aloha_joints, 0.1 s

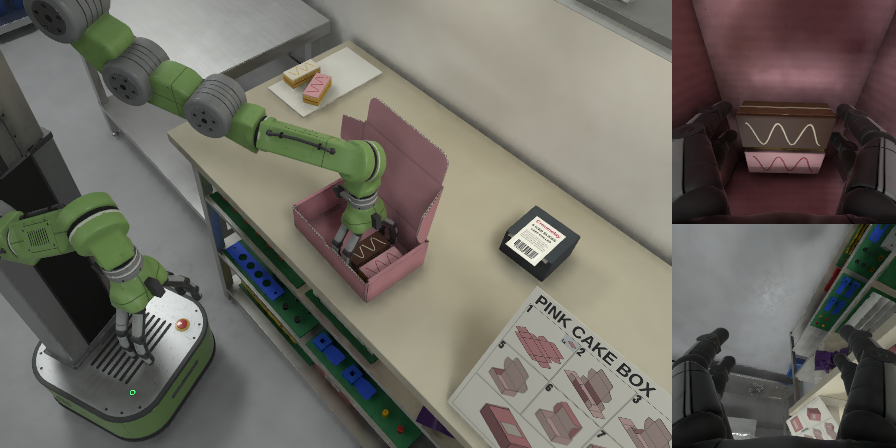R joints -6 -30 89 66 56 -145 -27, 491 -161 1047, 24 0 -97, 0 100 0, 120, tips 18 -68 147, 18 68 147, -18 68 147, -18 -68 147. L joints 5 43 24 23 35 -100 -90, 703 234 907, 13 -6 -99, 43 90 0, 113, tips 19 65 147, 18 -64 147, -18 -64 147, -18 64 146. Torso joints 758. Base. Camera 951 -471 1958, -25 56 -79, 90 44 2
[0.087, 0.755, 0.423, 0.402, 0.610, -1.746, -1.569, 0.90, 0.019, 0.065, 0.147, 0.018, -0.064, 0.147, -0.018, -0.064, 0.147, -0.018, 0.064, 0.146, -0.103, -0.523, 1.560, 1.154, 0.981, -2.529, -0.470, 0.95, 0.018, -0.068, 0.147, 0.018, 0.068, 0.147, -0.018, 0.068, 0.147, -0.018, -0.068, 0.147, 0.758, 0.000, 0.000, 0.000]

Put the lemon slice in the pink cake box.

[0.088, 0.728, 0.497, 0.407, 0.642, -1.817, -1.534, 0.90, 0.019, 0.065, 0.147, 0.018, -0.065, 0.147, -0.018, -0.065, 0.146, -0.018, 0.064, 0.146, -0.103, -0.525, 1.560, 1.155, 0.981, -2.529, -0.470, 0.96, 0.018, -0.068, 0.147, 0.018, 0.068, 0.147, -0.018, 0.068, 0.147, -0.018, -0.068, 0.147, 0.758, 0.000, 0.000, 0.000]
